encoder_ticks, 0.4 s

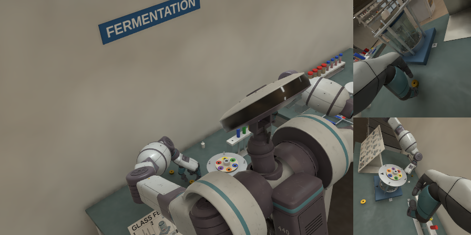R joints -10 69 32 117 96 -74 -33, 477 -489 329, 0 0 -100, 67 74 0, 6, tips 24 39 133, 26 77 135, 8 54 93. L joints 80 2 -95 47 117 -68 -103, 689 -182 35, 8 -8 -99, 70 71 -1, 21, tips 21 -29 153, 22 -88 155, 9 -54 93. Torso joints 543. Base. Camera -489 624 1378, 70 -46 -55, -61 -79 -12
1931,2829,2417,3377,3136,1203,1669,6,24,39,133,26,77,135,8,54,93,2958,2067,973,2580,3376,1277,871,21,21,-29,153,22,-88,155,9,-54,93,543,0,0,2048

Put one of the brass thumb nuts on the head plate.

1931,2829,2417,3376,3136,1203,1669,6,24,39,133,26,77,136,8,55,92,2952,2056,960,2555,3389,1281,848,11,21,-36,153,23,-81,155,9,-55,93,543,0,0,2048
